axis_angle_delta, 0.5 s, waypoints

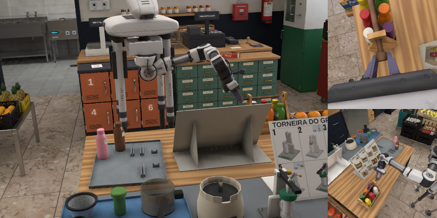R 660 412 185, 3 50 -86, 100 -7 0, 24. Base. Camera 2371 -331 776, -93 18 -33, 21 98 -4

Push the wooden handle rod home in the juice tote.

position: 0.2 3.0 0.0; rotation: 0.95 -0.31 -0.06 0.3; gripper: 0.0
base: 0.0 0.0 0.0
